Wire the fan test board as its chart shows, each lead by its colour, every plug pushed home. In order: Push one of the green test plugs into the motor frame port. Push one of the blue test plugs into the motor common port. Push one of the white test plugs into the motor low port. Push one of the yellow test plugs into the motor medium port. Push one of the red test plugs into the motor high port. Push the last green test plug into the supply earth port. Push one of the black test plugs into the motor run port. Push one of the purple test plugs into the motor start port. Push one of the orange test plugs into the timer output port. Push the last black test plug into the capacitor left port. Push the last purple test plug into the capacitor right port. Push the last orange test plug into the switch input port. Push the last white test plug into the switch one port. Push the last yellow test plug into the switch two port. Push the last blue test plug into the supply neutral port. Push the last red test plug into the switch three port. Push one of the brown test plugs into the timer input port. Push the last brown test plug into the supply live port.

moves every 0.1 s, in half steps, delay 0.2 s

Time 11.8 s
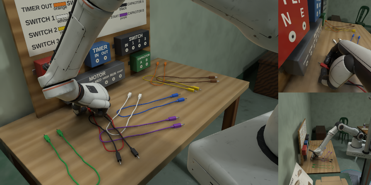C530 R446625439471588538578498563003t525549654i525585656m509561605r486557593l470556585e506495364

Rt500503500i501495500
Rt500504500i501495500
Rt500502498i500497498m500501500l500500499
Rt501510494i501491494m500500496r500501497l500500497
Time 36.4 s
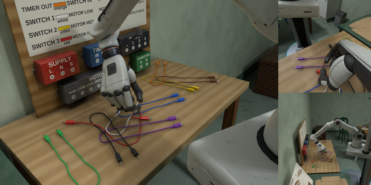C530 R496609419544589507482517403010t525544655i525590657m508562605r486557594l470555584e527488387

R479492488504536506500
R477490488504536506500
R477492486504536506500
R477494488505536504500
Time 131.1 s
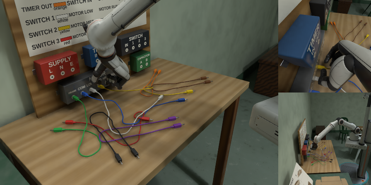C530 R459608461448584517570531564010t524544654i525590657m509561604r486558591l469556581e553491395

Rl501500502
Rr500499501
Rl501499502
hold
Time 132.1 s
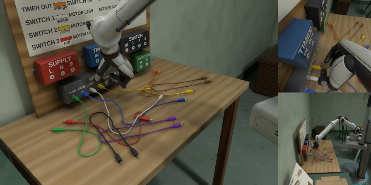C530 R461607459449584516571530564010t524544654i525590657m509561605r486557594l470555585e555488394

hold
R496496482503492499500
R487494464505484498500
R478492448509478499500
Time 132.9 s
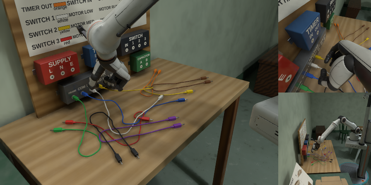C530 R454606445448585511555523581010t524544654i525590657m509561605r486557594l470555585e554486387

R467502425511466498500
R467504423511466498500
R467502425511464498500
R469506426512464496500
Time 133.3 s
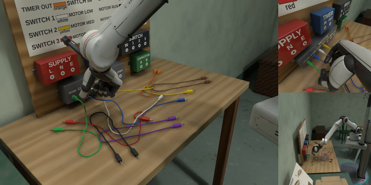C530 R447607428449586506533514594010t524544654i525590657m509561605r486557594l470555585e553485379

R468508428511466498500
R470516435511468499500
R475520445509472499500
R479524457507478498500
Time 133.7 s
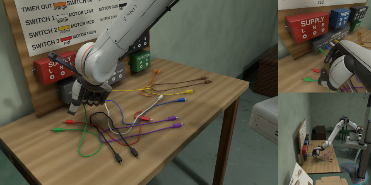C530 R440610412451587500508504600010t524544654i525590657m509561605r486557594l470555585e551487373

R483522471504484499500
R492514487502490501500
hold
R504498501
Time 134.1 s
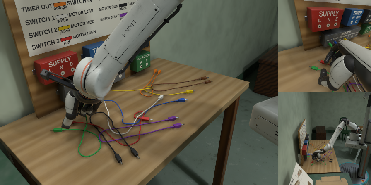C530 R436615404452588498494500600010t524544654i525590657m509561605r486557594l470555585e549490371

hold
R500500500
R485506501500498500500
R468514502500496500500
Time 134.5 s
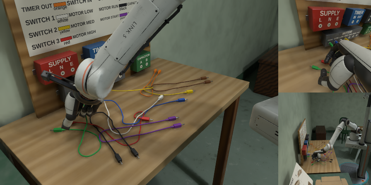C530 R436615404452588497495500600010t524544654i525590657m509561605r486557594l470555585e548491371

R463522502
R468528502
R478530501
R487526500
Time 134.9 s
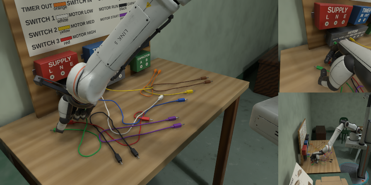C530 R428620405453588496493500600010t524544654i525590657m509561605r486557594l470555585e544499372

R495516496
R498504493
R501500490
R501498490
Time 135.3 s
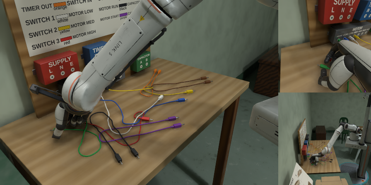C530 R426624404452588496493500600010t524544654i525590657m509561605r486557594l470555585e542503371

R503504492
R503510497
R503510499
R502504501
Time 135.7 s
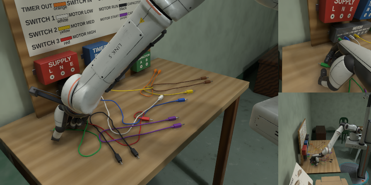C530 R426626403452588496493500600010t524544654i525590657m509561605r486557594l470555585e542504371

hold
hold
Ri499499500
Rt500500501
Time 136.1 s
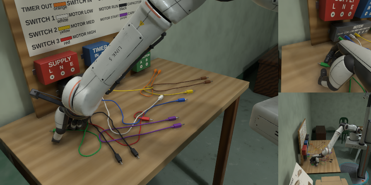C530 R426626403452588496493500600010t524544654i525590657m509561605r486557594l470555585e542505371

Rt501500501
hold
hold
hold
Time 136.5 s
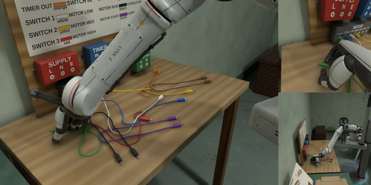C530 R426626403452588496493500600010t525544655i525589657m509561605r486557594l470555585e542505371

hold
Rt500505500i501495500
hold
Rt499504500i500495500
Rt499503500i500495500
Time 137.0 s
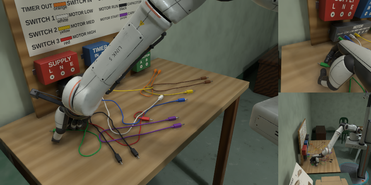C530 R426627403452588496493500600004t525548655i525585657m509561605r486557594l470555585e542505371

Ri500495500
Rt500503500i501495500
Rt499499500i500499500
Rt500507497i501492496m500500498r500501498l500501498
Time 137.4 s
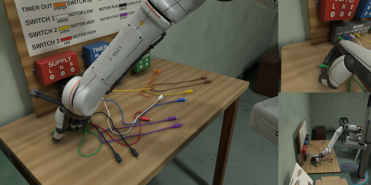C530 R426626403452588496493500600000t525550655i526581657m509561605r486557594l470555585e542505371

Rt501516492i503484491m500500495r500500496l501500496
Rt502521489i504480488r500500496l501500496
Rt502517492i504484491m500500495r500500496l501501496
Rt501513494i502487493m500500495r500500496l501501496
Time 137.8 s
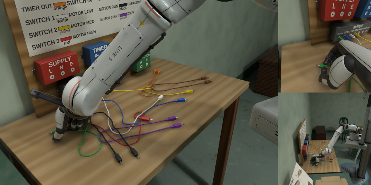C530 R426627403452588496493500600000t525551654i526579656m509562601r486557590l470556581e542505371

Rt500509496i497491495m500500496r500501496
Ri495491495m500500496r500501496l500501497
Rt501511495i501488494m500500496r500501496l500501497
Rt501510496i502490495m500500496r500501496l500501497
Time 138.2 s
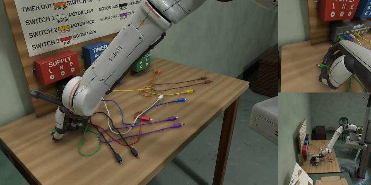C530 R426627403452588496493500600000t524552654i526579657m509562595r486557586l470557577e542505371

Rm500501496r500501496l500501497
hold
Rm500502498r499502498l500501498
R503494499
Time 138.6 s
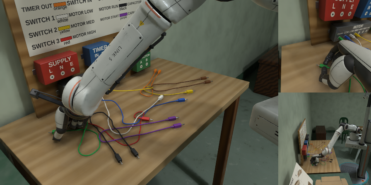C530 R426627403452588496493500600000t524552654i526579657m509562591r486558581l469558573e542505371

R503486499
R503478499r500502499
R502470501
R501462492
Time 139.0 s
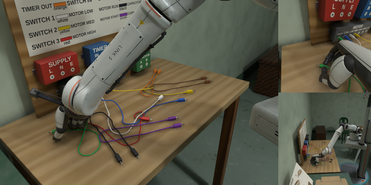C530 R426625403452588496493500600000t524552654i526579657m509564589r486560580l469559572e542503371

R501450479
R502454458501500503500t502511495i502489494
R503474436
R507506431t502513494i503487493
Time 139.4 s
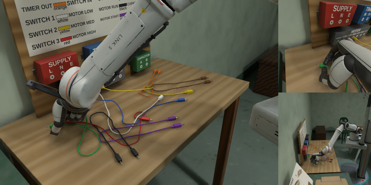C530 R426616400451587497493500600000t524552654i526579657m509564589r486561579l469559572e545497368

R506528445499500497500t502515493i503485491
R505540468t503517492i503483490
R502536488t502515493i502485491
R503528497t503514494i503485492m500500499
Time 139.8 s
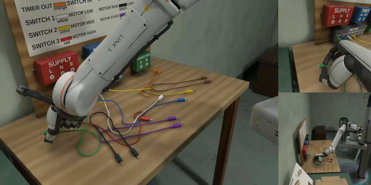C530 R427619387452588497493500600000t524552654i526579657m509564589r486561579l469559572e544500362

R503518499t502510496i502490495m500501499r499501499l500501500
R502512501
R502508501
R504504501
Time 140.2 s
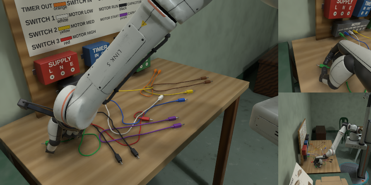C530 R427625386452588496493500600000t524552654i526579657m509564588r486562579l469560572e542503362

hold
R503498499
hold
hold
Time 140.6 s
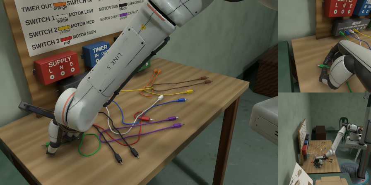C530 R427626386452588496493500600000t524552654i526579657m509565588r485562579l468560572e542504362

hold
Rt501505498i501495497
Rt500499500i500499500
Ri500501500
Rt500498500i500502500
Rt500498500
Rt500497500i499502500
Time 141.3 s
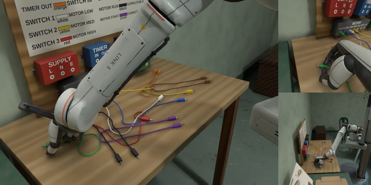C530 R427626386452588496493500600002t523550654i526581658m509565588r485562579l468560572e542504362

Rt501493500i499509499m500498506r500498505l500500503
Ri499508499m500499508r500499506l500498505
Rt501497500i500505499m500499508r500497509l501497506
Rt500501500m499500509r500500506l502496508
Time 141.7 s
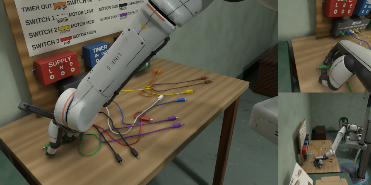C530 R427626386452588496493500600009t524545654i525587657m509563592r485560582l468560574e542504362

Ri500499500m499499508r501496506
Rm500499506r500498505l501498504
Rm500500503l501500503
Rm500500502r500500502
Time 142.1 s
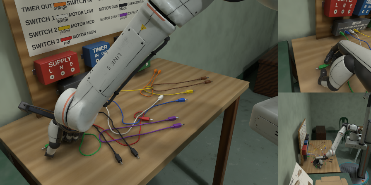C530 R427626386452588496493500600010t524544654i525590657m509562603r486557591l470555583e542504362

R502494501
R502488501r500500501
R506478500
R511470499
